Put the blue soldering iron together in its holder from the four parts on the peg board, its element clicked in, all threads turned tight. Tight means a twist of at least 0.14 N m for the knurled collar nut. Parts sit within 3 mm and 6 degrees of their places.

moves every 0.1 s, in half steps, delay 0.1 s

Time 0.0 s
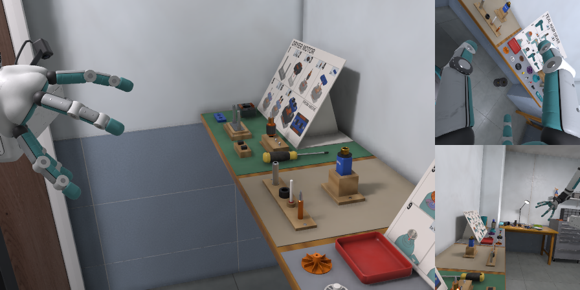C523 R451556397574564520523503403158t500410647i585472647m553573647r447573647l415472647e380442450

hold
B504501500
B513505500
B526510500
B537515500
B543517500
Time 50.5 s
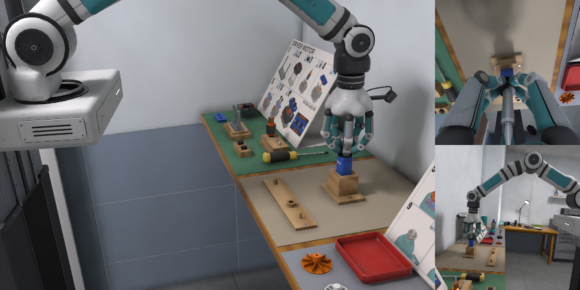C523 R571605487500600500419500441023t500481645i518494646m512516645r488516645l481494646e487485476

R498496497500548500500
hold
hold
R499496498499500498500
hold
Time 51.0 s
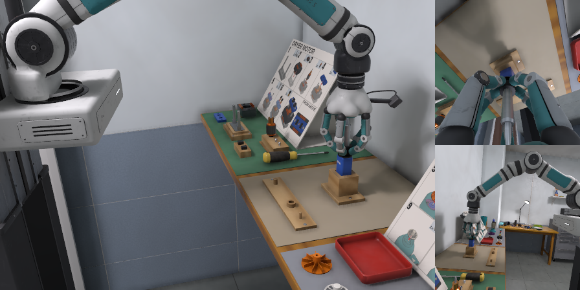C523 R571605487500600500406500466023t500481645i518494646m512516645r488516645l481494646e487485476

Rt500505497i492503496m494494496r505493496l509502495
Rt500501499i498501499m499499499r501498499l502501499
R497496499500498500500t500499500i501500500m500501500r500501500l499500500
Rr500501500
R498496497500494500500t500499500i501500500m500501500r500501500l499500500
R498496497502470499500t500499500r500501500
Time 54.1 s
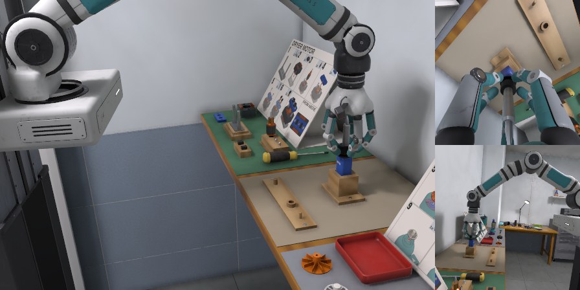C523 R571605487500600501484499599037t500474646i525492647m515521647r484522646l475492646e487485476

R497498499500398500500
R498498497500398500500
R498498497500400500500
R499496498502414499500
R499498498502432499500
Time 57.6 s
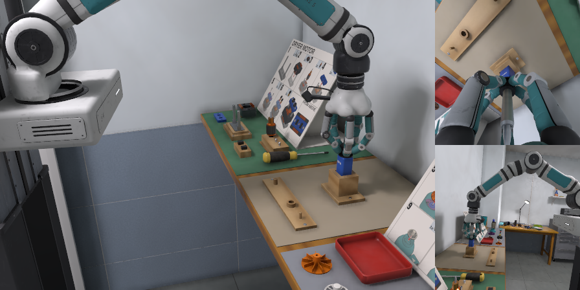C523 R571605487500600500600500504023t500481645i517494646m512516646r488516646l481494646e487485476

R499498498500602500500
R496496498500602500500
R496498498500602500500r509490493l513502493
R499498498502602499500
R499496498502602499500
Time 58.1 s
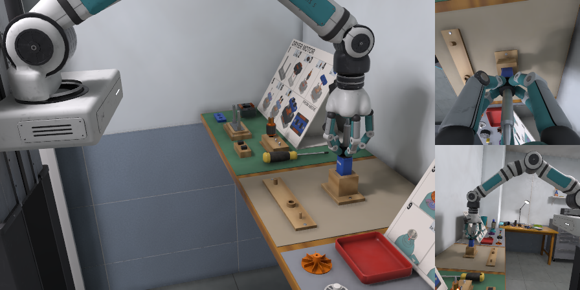C523 R571605487499600500559500419023t500481645i517494646m512515645r488516646l481494646e487485476

R498496497500600500500
R498496497500600500500
R499496498500602500500
R499496498500602500500
R498496497500602500500
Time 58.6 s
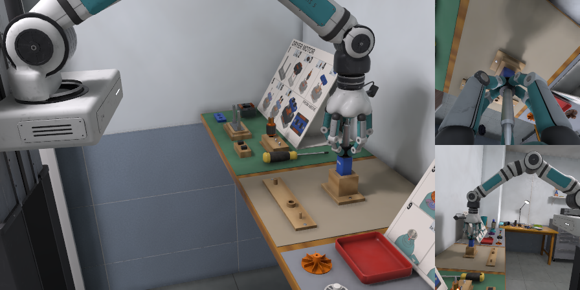C523 R571605487500600501476500403023t500481645i517494646m512515645r488516646l482494646e487485476

R498498497499602498500
R499498498499592498500
R499496498500576500500i489505494m491491494r508490493
R499496498500550500500
R499496498500520500500t500507496i491504495m492493495r507492494l511502494
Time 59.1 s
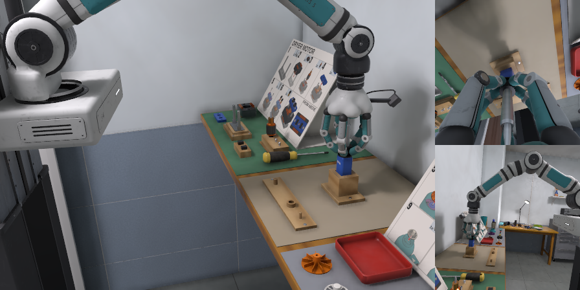C523 R571605487500600500408500462023t500481645i517494646m512516646r488516645l482494646e487485476

R496496498500504500500t500505497i493503496m493495496r505494496l508501496
hold
Rl509501496
Rm494494496
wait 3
R499494498t500504498i495502497m496496497r504495497l506501497
R499494498500498500500t500501499i498501499m499499499r501499499l502500499
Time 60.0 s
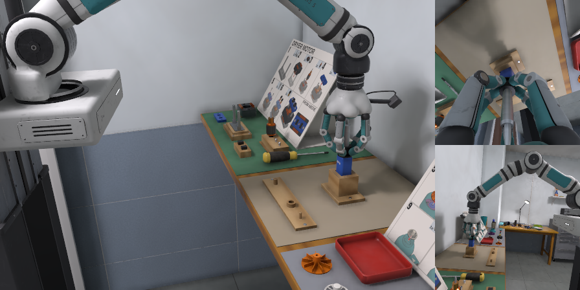C523 R571605487500600500406500466023t500481645i518494646m511516646r488516645l481493646e487485476

Rt500499500i501500500m500501500r500501500l499500500
R498496497500496500500r500501500
R498496497500476500500t500499500i501500500m500501500r500501500l499500500
R499496498500448500500t500499500m501501500r499501500
R497496499502422499500t500497500i503499500m502502500r498502500l497499500
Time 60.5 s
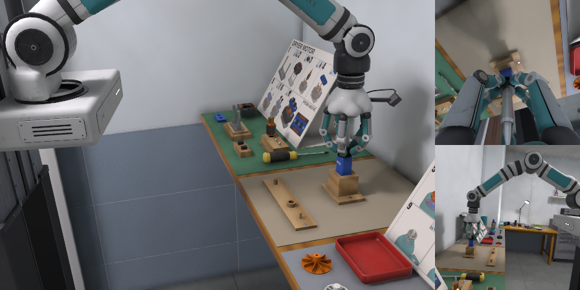C523 R571605487500600500412500453027t500479645i519494646m512518646r487518646l479493646e487485476

R497498499502406499500
R498498497500400500500i504499500m502502500
R498500497500400500500t500498500i504499500m502502500r499501500l498499500
R499498498500400500500t500498500r500501500
R499498498500398500500t500498501
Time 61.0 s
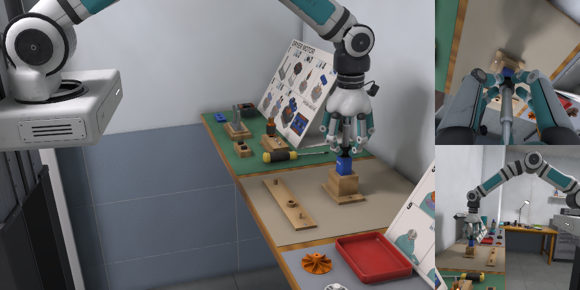C523 R571605487500600500483500401033t500476645i523493646m515520646r485520646l476492646e487485476

R497498499502398499500t500498501l499500500
R496498498502400499500i501499501r499501501
R498498497500400500500
R498498497500398500500
R499498498500398500500
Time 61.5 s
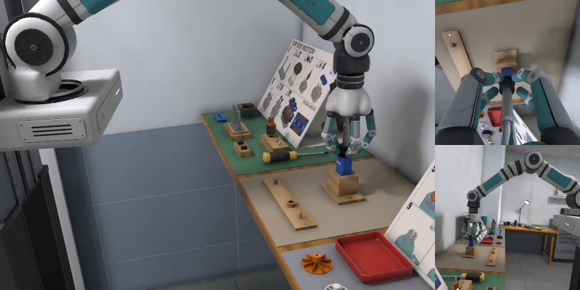C523 R571605487500600500572500431036t500474646i526492647m515521646r484521647l475492646e487485476

R499498498500400500500
R497498499500408500500
R499498498500422500500
R498498497500444500500
R498498497502474499500
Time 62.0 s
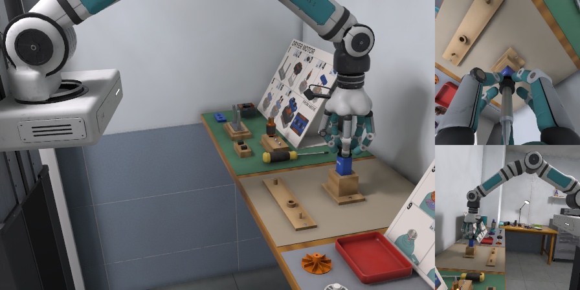C523 R571605487500600500600500508036t500474646i526491647m515521646r484521647l475492646e487485476

hold
R497496499500500500500
hold
R499498498t500503501i496501500m499498501r503497500l502501501
R498498497500498500500t500504501i495502500m498497501r504496500l504501501
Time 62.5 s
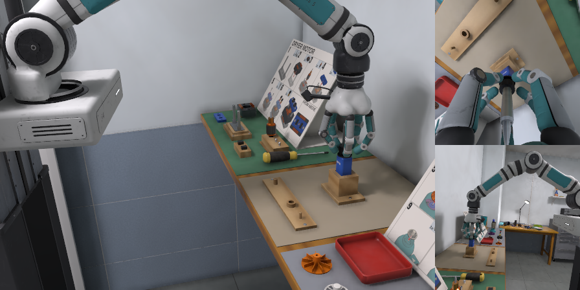C523 R571605487500600500599500515036t500474646i526492647m515521646r484521647l475492646e487485476

R498500497500496500500t500505500i494502499m497497500r504495499
Rt500506500i494502500m496495500r503495500l505502500
R499498498500502500500t500503499i497501499m498497499r502497499l503501499
R499498498500504500500t500505497i493502496m496494496r504494496l507503496
R499498498500516500500t500507495i489503493m494492494r506491493l510503494
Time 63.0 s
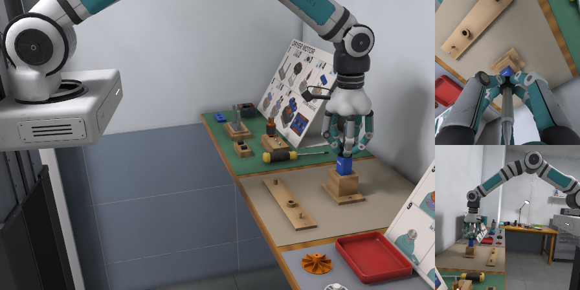C523 R571605487500600500599500516025t500479647i520493647m512517647r488516647l480493647e487485476

R498498497500540500500t500507496i490503494r506492494
R498496497500564500500m495494496r505493496
R499496498500584500500l508502496
R499496498500598500500t500507497i490504495r505492496l508503496
R497496499499602498500t500508496i489504494m494492495r506490494l510503495
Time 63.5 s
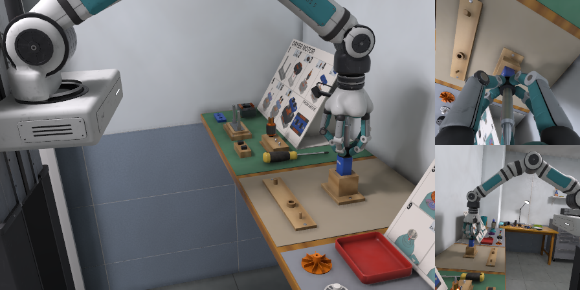C523 R571605487499600500592501460022t500480646i519493646m511515645r489516646l481494646e487485476

R497496499499602498500t500509496i487505493m493490494r507488493l512504494
R499496498502602499500
R499496498502602499500
R499496498500602500500t500509495m492491494l512503494
R501496497500600500500i487506493m491493494r505487493l512501494
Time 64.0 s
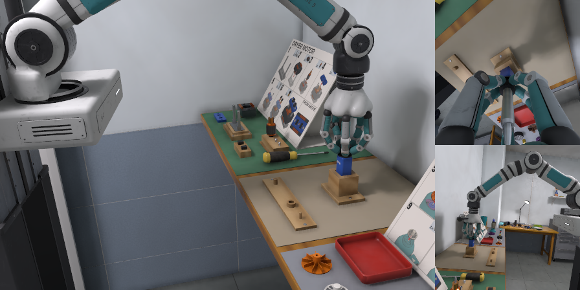C523 R570605487500600500518500402022t500480646i518492646m513514645r491516645l482496645e487485476

R501496497500586500500t500510495i488508493m489494494r503486493l512499494
R499496498500568500500i491511494m488496495r502484493l514495494
R499496498500540500500i492512494m487497495r501484493l515493494
Ri493514494m486498495r500483493l515490494
Ri493515494m485498494r499482492l516488493
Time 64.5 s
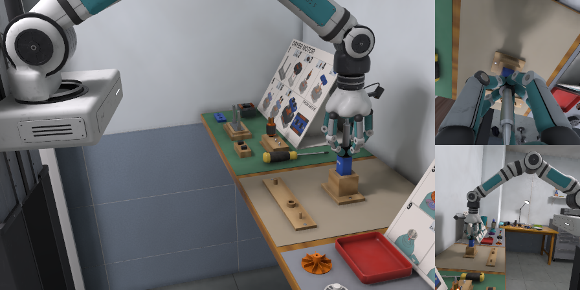C523 R571605487499600500460500408022t500481646i515490645m515512645r494518645l480500645e487485476

Ri493516494m484499494r498482492
Rt500507496i493508495m491496496r502488494l512496495
Rt500503499i498504499m498498499r500495499l504498499
R499496498499502498500t500500499i500500499m503498500r500501500l500501500
Rt500499500i501501500m503498500l499500500
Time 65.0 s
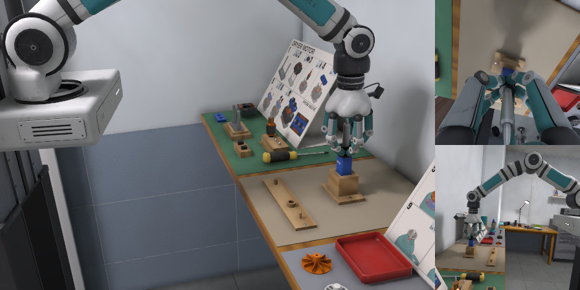C523 R571605487499600500460500408022t500480646i516489645m512514645r494518645l480499645e487485476

R499494498m502499500r499501500l499499500
R498480497t500499500i501501500m502499500l499499500
R498460497t500497500i503500500m502502500r498502500l497498500
R496432498t500492500i508499500m504507500r494505500l493495500
R496412498502500499500t500490500i512499500m504511500r490507500l491493500
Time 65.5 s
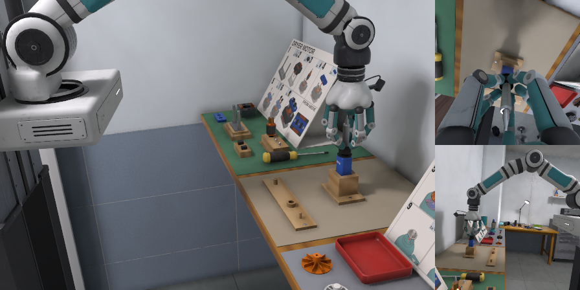C523 R571599487500600500459500409028t500477646i519489645m516514646r492520646l477499646e485483476

R494406499502492489500t500488500i514499501m505513501r489509501l489492501
R488412496501484480500t500488500i514499501m506513501r489509501l489493501
R467422493501480476500t500489501i513498501m506512501r491509501l489494501
R443436490501478473500
R427452488500476471500t500496500r496504500
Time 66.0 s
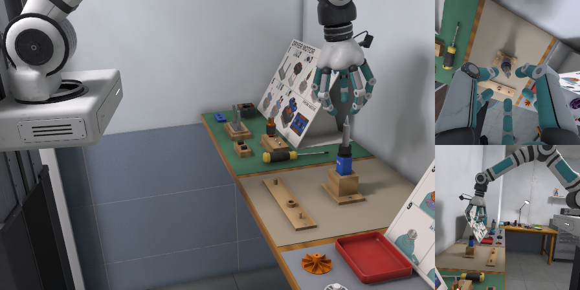C523 R568578486513599501469506405060t500461646i535488646m523530647r479531647l464489647e471465474

R419464487498476472500
R425472488498480475500
R437476489497484481500
R457484493498490487500
R474490493499494491500
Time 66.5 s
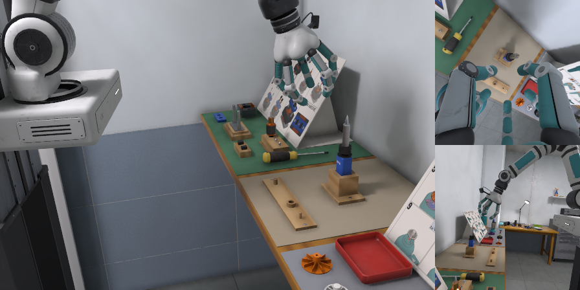C523 R549567484537593505491509401069t500457646i540486647m525535647r475535647l459487647e445449470

R488496496
hold
R499498498
hold
hold
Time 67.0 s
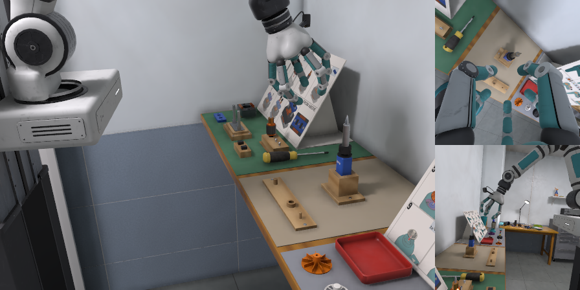C523 R546566484541591505494508401070t500457646i540486647m525535647r475535647l459487647e440447470

hold
hold
hold
hold
hold
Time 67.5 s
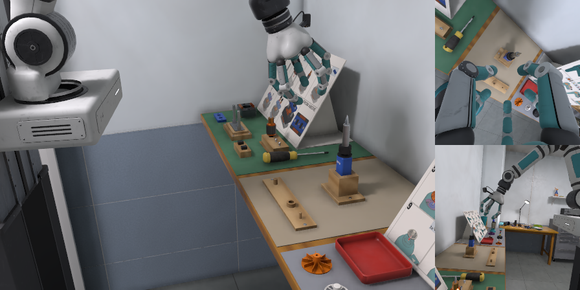C523 R546566484541591505494508401070t500457646i540486647m525535647r475535647l459487647e440447470

hold
hold
hold
hold
hold
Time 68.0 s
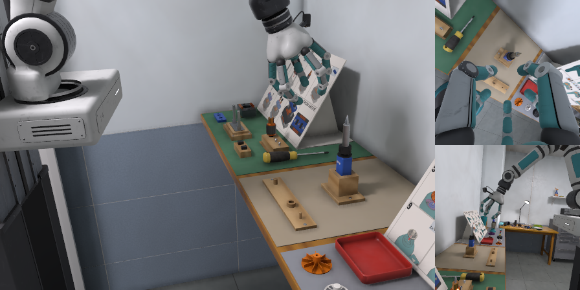C523 R546566484541591505494508401070t500457646i540486647m525535647r475535647l459487647e440447470

done
